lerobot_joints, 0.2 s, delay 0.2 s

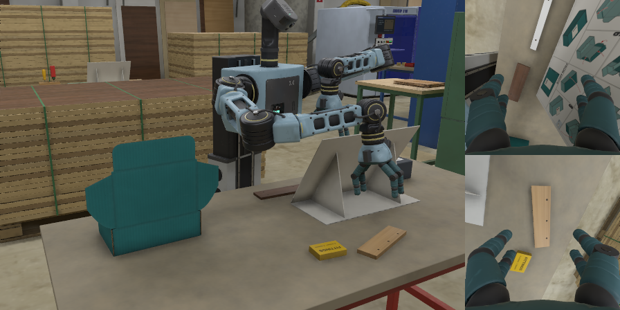R joints 74 34 -70 90 69 -92 51, 557 -144 956, 19 3 -98, 98 0 19, 92, tips 19 -54 131, 19 54 131, -19 54 131, -19 -54 131. L joints 114 37 -91 140 113 -87 -79, 255 85 1036, -1 4 -100, 100 1 -1, 112, tips 19 66 131, 19 -66 131, -19 -66 131, -19 66 131. Torso joints 693. Base. Camera 1026 -1251 1388, -65 71 -28, 74 68 0
{"right_j1.pos": 74.3, "right_j2.pos": 34.5, "right_j3.pos": -70.3, "right_j4.pos": 89.5, "right_j5.pos": 69.2, "right_j6.pos": -92.0, "right_j7.pos": 50.9, "right_grip.pos": 82, "right_thumb_x.pos": 18.6, "right_thumb_y.pos": -53.7, "right_thumb_z.pos": 131.1, "right_index_x.pos": 18.6, "right_index_y.pos": 54.2, "right_index_z.pos": 131.1, "right_middle_x.pos": -18.6, "right_middle_y.pos": 54.0, "right_middle_z.pos": 130.9, "right_ring_x.pos": -18.6, "right_ring_y.pos": -53.7, "right_ring_z.pos": 130.9, "left_j1.pos": 113.7, "left_j2.pos": 37.1, "left_j3.pos": -91.0, "left_j4.pos": 139.5, "left_j5.pos": 113.2, "left_j6.pos": -86.7, "left_j7.pos": -78.5, "left_grip.pos": 100, "left_thumb_x.pos": 18.5, "left_thumb_y.pos": 66.2, "left_thumb_z.pos": 131.0, "left_index_x.pos": 18.6, "left_index_y.pos": -66.4, "left_index_z.pos": 130.9, "left_middle_x.pos": -18.6, "left_middle_y.pos": -65.8, "left_middle_z.pos": 130.9, "left_ring_x.pos": -18.6, "left_ring_y.pos": 66.3, "left_ring_z.pos": 131.1, "t1.pos": 693.0, "forward.pos": 0.0, "left.pos": 0.0, "turn_left.pos": 0.0}

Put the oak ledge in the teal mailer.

{"right_j1.pos": 69.8, "right_j2.pos": 20.9, "right_j3.pos": -73.9, "right_j4.pos": 61.6, "right_j5.pos": 69.0, "right_j6.pos": -87.7, "right_j7.pos": 38.6, "right_grip.pos": 82, "right_thumb_x.pos": 18.6, "right_thumb_y.pos": -53.8, "right_thumb_z.pos": 131.1, "right_index_x.pos": 18.6, "right_index_y.pos": 54.1, "right_index_z.pos": 130.8, "right_middle_x.pos": -18.6, "right_middle_y.pos": 54.4, "right_middle_z.pos": 130.8, "right_ring_x.pos": -18.6, "right_ring_y.pos": -54.0, "right_ring_z.pos": 130.8, "left_j1.pos": 113.7, "left_j2.pos": 37.1, "left_j3.pos": -91.0, "left_j4.pos": 139.6, "left_j5.pos": 113.2, "left_j6.pos": -86.7, "left_j7.pos": -78.5, "left_grip.pos": 100, "left_thumb_x.pos": 18.5, "left_thumb_y.pos": 66.3, "left_thumb_z.pos": 130.9, "left_index_x.pos": 18.6, "left_index_y.pos": -66.2, "left_index_z.pos": 130.8, "left_middle_x.pos": -18.6, "left_middle_y.pos": -66.0, "left_middle_z.pos": 130.6, "left_ring_x.pos": -18.6, "left_ring_y.pos": 66.0, "left_ring_z.pos": 130.9, "t1.pos": 693.0, "forward.pos": 0.0, "left.pos": -0.1, "turn_left.pos": 0.0}
